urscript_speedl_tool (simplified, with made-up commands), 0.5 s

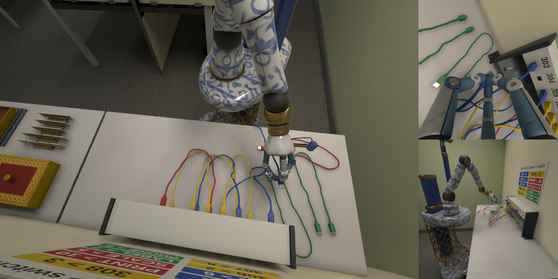R 197 615 147, 12 67 -73, -88 -26 -39, 6, tips 0 -14 145, 4 1 144, -13 8 145. Base. Camera 1566, -5 90 42, 100 5 0

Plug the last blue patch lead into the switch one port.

speedl(in_tool([0.004, 0.047, 0.141, -0.38, -0.01, 0.03]), a=5)
rq_move(255)
set_thumb([0.000, 0.000, 0.000])
set_index([0.000, 0.000, 0.000])
set_middle([0.000, 0.000, 0.000])
set_base([0.000, 0.000, 0.000])
